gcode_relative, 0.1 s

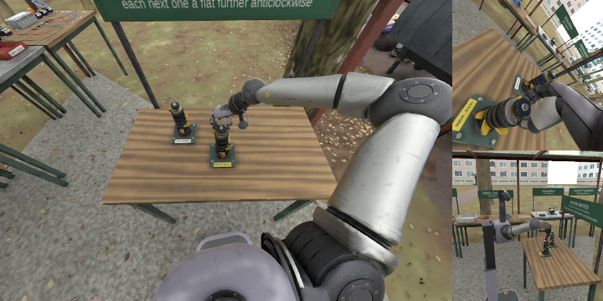R 508 -73 189, 0 1 -100, 52 86 1, 26, tips 10 19 104, 20 59 105, 4 57 105, -9 36 47. Base. Head -11 57. Camera 121 -17 627, 54 -10 -84, -19 -98 0

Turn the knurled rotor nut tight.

G91 G1 X0.0 Y0.0 Z0.0 A0.0 B0.0 C0.0 S13.4
M100 (thumb) -5.5 -12.1 3.5
M100 (index) 1.0 6.1 1.5
M100 (middle) 0.0 4.5 1.5
